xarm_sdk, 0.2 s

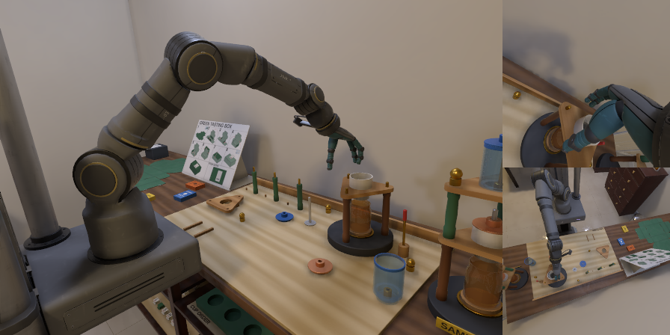R 619 -148 231, 3 -2 -100, 94 -34 3, 75, tips 13 -5 105, 18 83 105, 4 83 105. Base. Camera -94 -618 492, 60 74 -30, 76 -65 -8
arm.set_servo_cartesian([618.7, -147.7, 230.6, 178.0, 0.7, 70.2])
arm.set_gripper_position(789)
arm.move_thumb(12.6, -4.6, 104.6)
arm.move_index(17.8, 83.0, 105.3)
arm.move_middle(3.6, 82.7, 105.3)
base.move(0.0, 0.0, 0.0)

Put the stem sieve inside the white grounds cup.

arm.set_servo_cartesian([610.2, -85.4, 203.7, 176.0, 0.5, 65.4])
arm.set_gripper_position(793)
arm.move_thumb(12.7, -4.4, 104.6)
arm.move_index(18.1, 83.0, 105.3)
arm.move_middle(3.6, 82.9, 105.3)
base.move(0.0, 0.1, 0.0)
